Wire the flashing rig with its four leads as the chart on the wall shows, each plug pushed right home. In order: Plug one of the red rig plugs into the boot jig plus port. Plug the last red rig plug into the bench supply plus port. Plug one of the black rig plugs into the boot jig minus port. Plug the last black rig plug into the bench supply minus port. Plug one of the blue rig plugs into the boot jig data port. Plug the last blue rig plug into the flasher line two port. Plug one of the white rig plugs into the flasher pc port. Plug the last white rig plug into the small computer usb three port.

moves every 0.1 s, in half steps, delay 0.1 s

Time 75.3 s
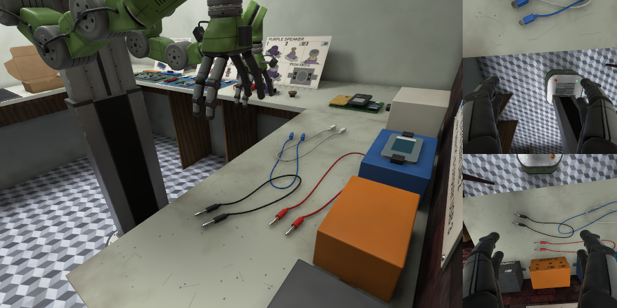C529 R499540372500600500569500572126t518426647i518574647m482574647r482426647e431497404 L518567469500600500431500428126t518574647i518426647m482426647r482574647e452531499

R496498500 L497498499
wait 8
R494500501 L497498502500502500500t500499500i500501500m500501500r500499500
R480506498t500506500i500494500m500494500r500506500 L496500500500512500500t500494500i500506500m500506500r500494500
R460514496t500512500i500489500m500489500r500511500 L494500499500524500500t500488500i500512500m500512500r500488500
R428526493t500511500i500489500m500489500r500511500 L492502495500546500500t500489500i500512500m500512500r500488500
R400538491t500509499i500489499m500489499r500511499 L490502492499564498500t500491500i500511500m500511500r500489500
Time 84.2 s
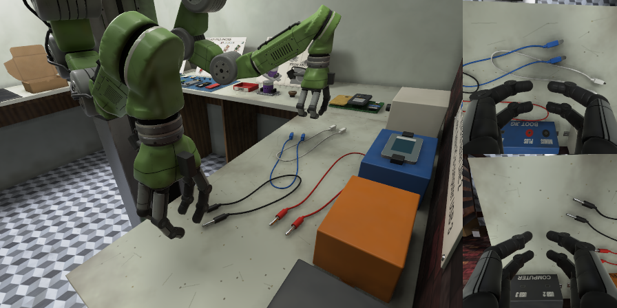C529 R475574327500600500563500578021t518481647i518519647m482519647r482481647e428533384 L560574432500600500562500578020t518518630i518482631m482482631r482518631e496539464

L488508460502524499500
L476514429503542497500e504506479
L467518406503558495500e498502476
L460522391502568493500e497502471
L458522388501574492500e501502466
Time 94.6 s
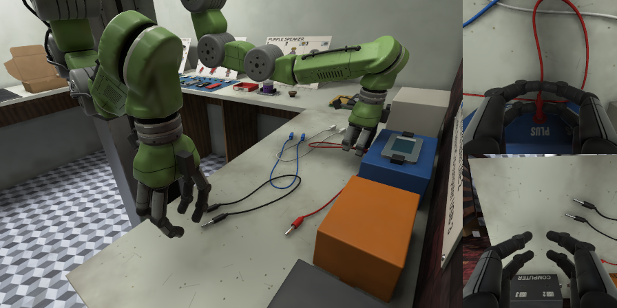C529 R475574327500600500563500578021t518481647i518519647m482519647r482481647e428532384 L584592404494600505567501574000t518507631i518496631m482489629r482511629e524534443

L507496492i500527476m500526481
hold
L507496492
hold
hold
L503498497500500500500t500484487i500524479m500524484r500477485
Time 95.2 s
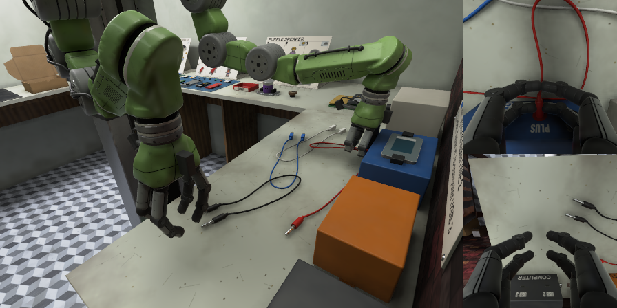C529 R475574327500600500563500578021t518481647i518519647m482519647r482481647e428532384 L585592403494600505567501574000t518507631i518495632m482489629r482511629e525534443

L500500500t500494493i500511489m500513492r500488493
Lt500506498i500493497m500499499r500502499
Lt500511500i500487499m500493501r500507501
Lt500511501i500485500m500492501r500508501
L498498501i500490502m500493502r500507502
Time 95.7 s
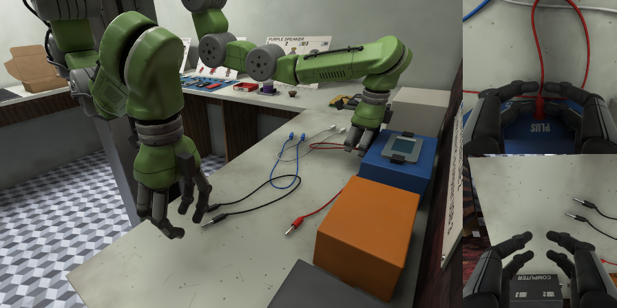C529 R475574327500600500563500578021t518481647i518519647m482519647r482481647e428532384 L585592403494600505567501574011t518515630i518488629m482485630r482515629e525534443

L494486505t500502501m500497501r500505502
L487472503500504500500t500499500m500500501r500504501
L467464491502518499500t500499500m500501500r500501500
L447462473502534496500r500498500
L424474448502556493500
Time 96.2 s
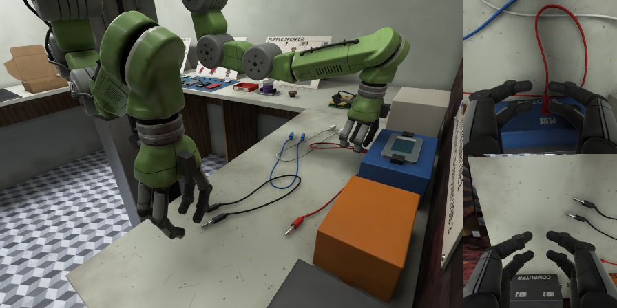C529 R475574327500600500563500578021t518481647i518519647m482519647r482481647e428532384 L581587402495600506573499568021t518518630i518482631m482481631r482521631e522533443

L408488428502574493500r500498500
L400500421501584492500
Re500500500 L404506423498586491500e446538487
L411510425497588493500e454538488
Re502502499 L418512425494588492500e461534487
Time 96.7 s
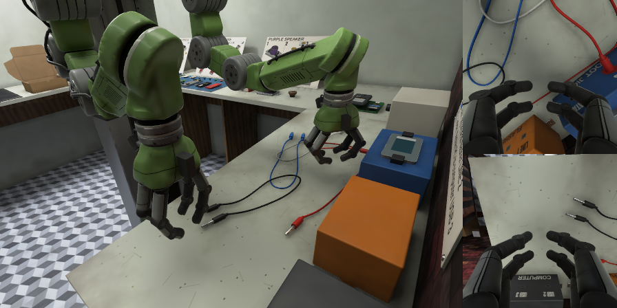C529 R475574327500600500563500578021t518481647i518519647m482519647r482481647e428532384 L557585382508600505600491504021t518518630i518481631m482482631r482519631e507539440

L424512420494584492500e469526484
Re502500499 L429514416492578493500e477522478
L432520413492566496500
L438524417493552498500
L453522435494534499500
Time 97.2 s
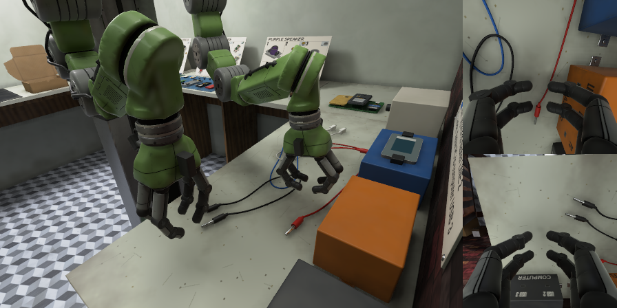C529 R475574327500600500563500578021t518481647i518519647m482519647r482481647e428533384 L538590360513599492578484440021t518518630i518481631m482482631r482519631e499545434

L468516457494518499500
L484508480
hold
hold
hold
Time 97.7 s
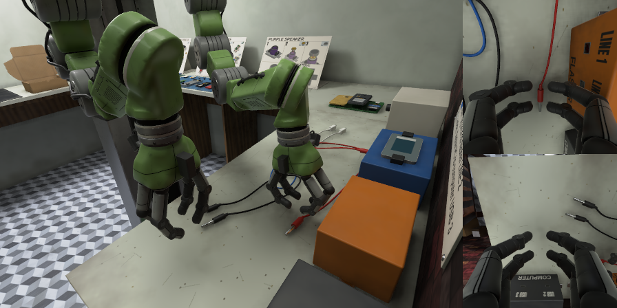C529 R475574327500600500563500578021t518481647i518519647m482519647r482481647e428533384 L532593351513598488570483431021t518518630i518481631m482482631r482519631e497545430

L500498503500500500500
hold
L501506502
L504518499
L504530499
L504536499
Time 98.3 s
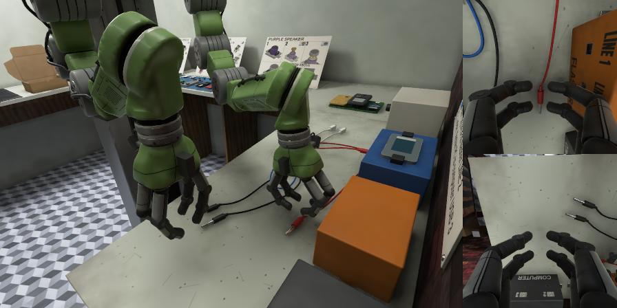C529 R475574327500600500563500578021t518481647i518519647m482519647r482481647e428533384 L532594351512599488570483431021t518518630i518481631m482482631r482519631e498546429

L503532500t500495500i500505500m500506500r500494500
L503520500
L497510503500500500500i500505500
L490504510503500503500t500497500i500505500m500506500r500494500
L487502516506500508500i500505500m500505500r500499499
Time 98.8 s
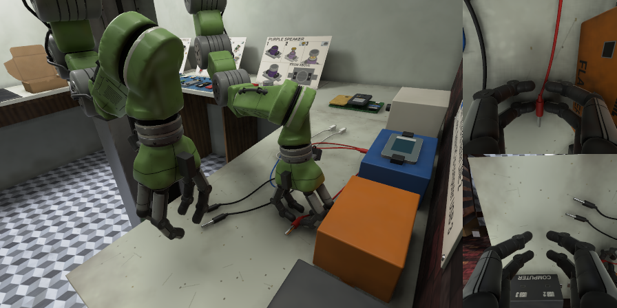C529 R475574327500600500563500578021t518481647i518519647m482519647r482481647e428533384 L533601350512599488570483431012t518514630i518486631m482487631r482514631e498547429

L489502514513500513500t500497500i500505500m500499500r500499499
L490504510514500514500t500496500i500505500
L493504508514500514500t500496500i500505500r500499499
L495504507512500511500t500496501i500505500
Lt500497501i500505500
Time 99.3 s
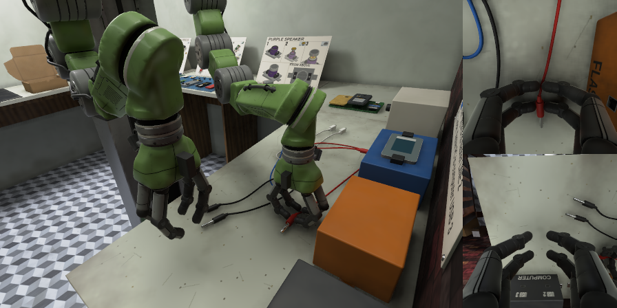C529 R475574327500600500563500578021t518481647i518519647m482519647r482481647e428533384 L531602353502600498571497430000t518509630i518493631m482487631r482514631e500544426

Lt500500501i500505500
Lt500499499i500506497m500505498r500495498
Lt500491494i500516488m500516491r500484491
Lt500484489i500523480m500524483r500476484
L501498504t500482487i500526476m500526480r500475481
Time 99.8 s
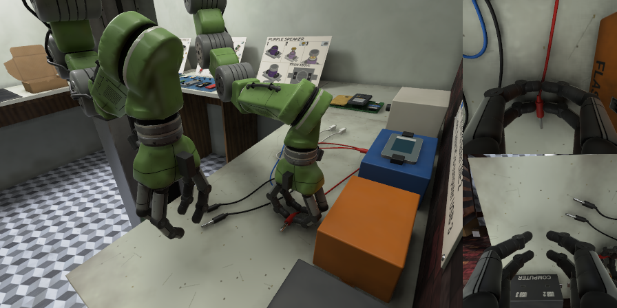C529 R475574327500600500563500578021t518481647i518519647m482519647r482481647e428533384 L530601353500600500571500430000t518509630i518496631m482488630r482512630e501542424

L499490506i500526477m500525481
L506478513498494501500m500526481r500475482
L517462527498490501500t500482486
L537460552500480500500i500527476
L556468578500470500500
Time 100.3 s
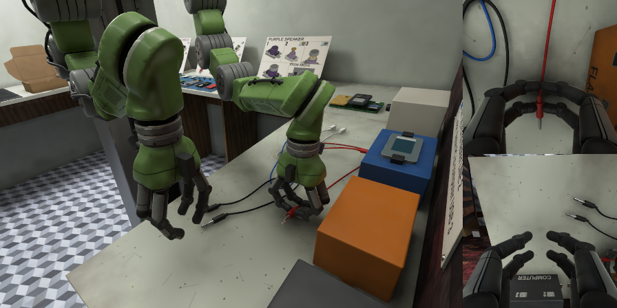C529 R475575326500600500563500578021t518481647i518519647m482519647r482481647e428533384 L532597355500600500574500432000t518508631i518496631m482489630r482511629e501542426

L569474598500462500500
L576478606500458500500
L578478609503456500500
L578478609503458500500
L578482609503458500500
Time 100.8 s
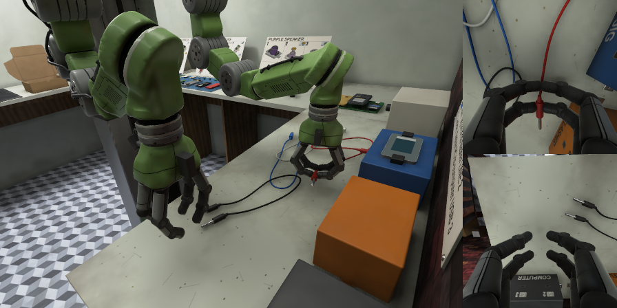C529 R475574327500600500563500578021t518481647i518519647m482519647r482481647e428533384 L550590380500600499592500461000t518508631i518496631m482489630r482511629e504543441

L578488609503456500500
L579492611502456499500e522500536
L579496611502456499500e523502535
L578498609502456499500e530500530
L578498609502456499500e531496529
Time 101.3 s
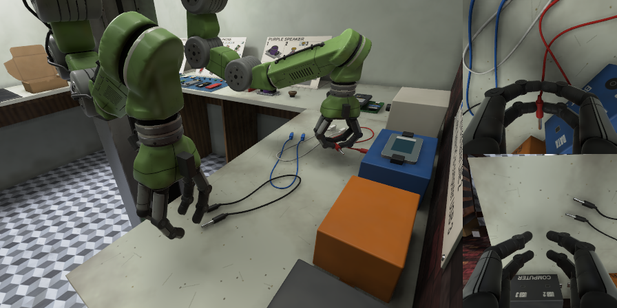C529 R475574327500600500563500578021t518481647i518519647m482519647r482481647e428533384 L571587408500600500600500499000t518508631i518496631m482489630r482511629e509542452

L577498610502456499500m500526481e537494527
L577498610502458499500t500484488i500524479r500474482e543492527
Re502500499 L577498608502458499500e548492528
L578498609502456499500i500525479m500526481
L578498609502456499500i500525478r500474481
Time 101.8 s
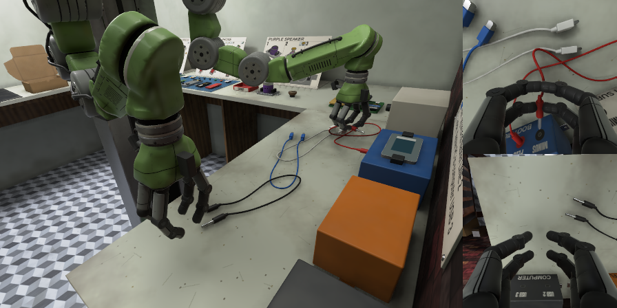C529 R475574327500600500563500578021t518481647i518519647m482519647r482481647e428533384 L591587437499600500592501538000t518506629i518497630m482489630r482511630e520540460

L577498608502458499500
L576498603502460499500
L573502593502462496500
L563508565502470496500
L549516532502480496500
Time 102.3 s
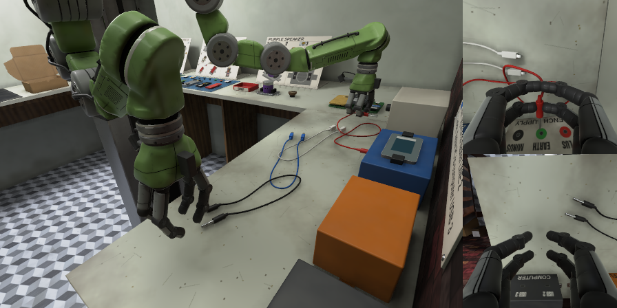C529 R475574327500600500563500578021t518481647i518519647m482519647r482481647e428533384 L612588465498600500571501570000t518506630i518497630m482489630r482511630e536534469

L536518507500490497500
L522514492
L510506490
L502502493
L499500498502500499500
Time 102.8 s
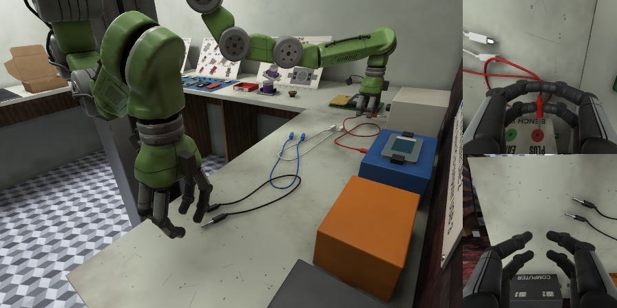C529 R476574327500600500563500578021t518481647i518519647m482519647r482481647e428533384 L621592468499600500565501576000t518506630i518497630m482489630r482511630e544531470

L497498500
hold
L499496496501500502500
L505494491505500503500
L507492487508500507500
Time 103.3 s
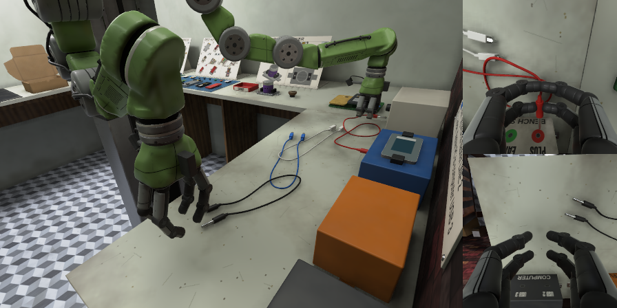C529 R475574327500600500563500578021t518481647i518519647m482519647r482481647e428533384 L621592468499600501565500576000t518506630i518497630m482489630r482511630e545530470

L506494488506500508500
L505494491504500505500
L505496493
L503496495
L505498493
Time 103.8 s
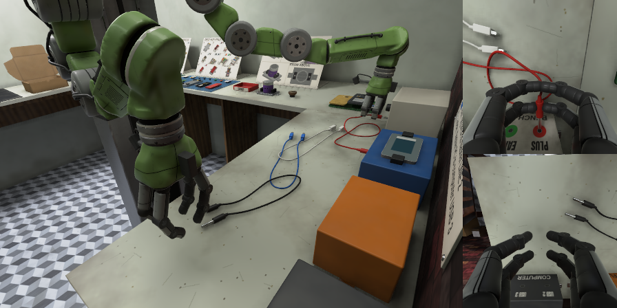C529 R476574327500600500563500578021t518481647i518519647m482519647r482481647e428533384 L623591465494600505564500576000t518506630i518497630m482489630r482511630e550525467

L507496492
L507496489
L508496491
L510498490
L510498490497502497500
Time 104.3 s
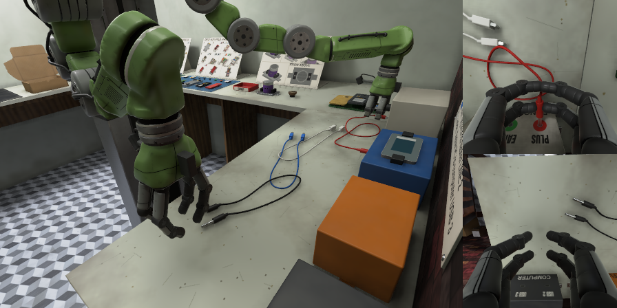C529 R475574327500600500563500578021t518481647i518519647m482519647r482481647e428533384 L625591463494600505564500576000t518506630i518497630m482489630r482511630e553523466

L511500488491500489500
L510500490486500483500
L510498490485500481500
L513496487487500484500
L516494485
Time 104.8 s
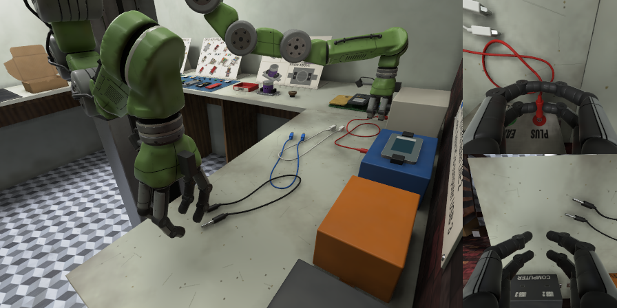C529 R475574327500600500563500578021t518481647i518519647m482519647r482481647e428533384 L628592462503600497565500576000t518506630i518497630m482489630r482511630e549527468

L519494482
L517494483
L513494487
hold
hold
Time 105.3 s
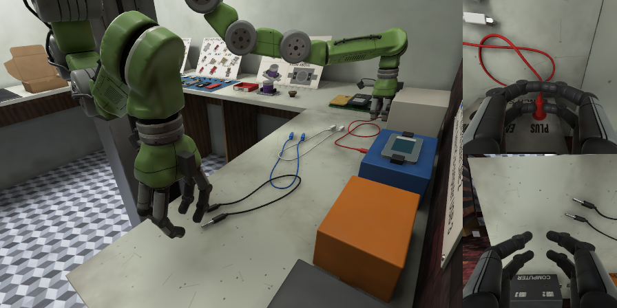C529 R475574327500600500563500578021t518481647i518519647m482519647r482481647e428533384 L630593460506600495565500576000t518506630i518497630m482489630r482511630e550527467

hold
hold
R492500478 L503496495t500485488i500523480m500525482r500476482
R486500460e509506480 L500500500500500500500t500494495i500511490m500514491r500486491e500498500
R481498451 Lt500507500i500493498m500500498r500500498
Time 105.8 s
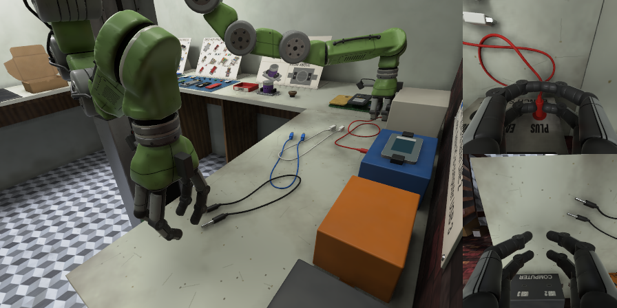C529 R474574324500600500563500578021t518481647i518519647m482519647r482481647e429533383 L630593460506600495565500576000t518506630i518497630m482489630r482511630e550527467

R480498457 Lt500512502i500485500m500493500r500507500
R487498474 Lt500513503m500492501r500508501
L496498501t500511502m500492502r500507502
L491486508t500505500m500497501r500504501
R496498501 L484474508t500499499r500501500
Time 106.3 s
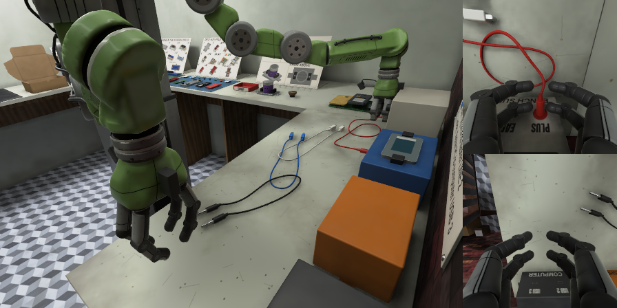C529 R472574317500600501563500578021t518481647i518519647m482519647r482481647e430533378 L631593459506600495565500576020t518519631i518483630m482482630r482518630e550527467

Re503512495 L466464499500506500500m500501500r500499500e493498501
Re503510495 L447462486502514499500e458528493
L424470464502526499500e437546486
L405486443503534500500
L396492429504540499500
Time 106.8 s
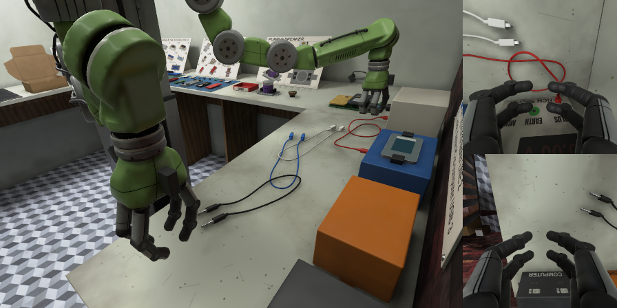C529 R472574317500600500563500578021t518481647i518519647m482519647r482481647e431534378 L618585455507600495575498567021t518518630i518482630m482482630r482518631e539533467

L393498425503542500500
L393498425503542500500
L394498426503542500500
L394500426503544500500
L394502426503546500500
